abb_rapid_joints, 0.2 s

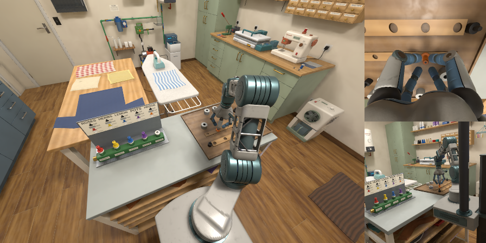R joints 61 -33 20 109 0 52 -75, 464 -322 66, 0 0 -100, 69 72 0, 31, tips 0 -25 158, 24 0 158, 0 25 157, -24 0 157. Torso joints 590. Base. Head -23 46. Camera 14 131 704, 64 -27 -72, -39 -92 0
MoveAbsJ [61.3,-32.6,19.5,108.8,-0.3,51.7,-74.5], vmax, fine, tool0;
g_MoveTo 30.5;
Set_thumb [0.0,-24.7,157.7];
Set_index [24.2,0.0,157.6];
Set_middle [0.0,24.8,157.3];
Set_ring [-24.3,0.0,157.3];
Set_torso [590.5];
Set_base [0.0,0.0,0.0];
Set_head [-23.0,45.8];

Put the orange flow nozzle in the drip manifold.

MoveAbsJ [61.3,-32.7,22.0,110.5,-0.3,47.4,-74.5], vmax, fine, tool0;
g_MoveTo 24.8;
Set_thumb [0.0,-20.7,155.7];
Set_index [18.2,0.0,155.6];
Set_middle [0.0,19.8,155.3];
Set_ring [-19.3,0.0,155.3];
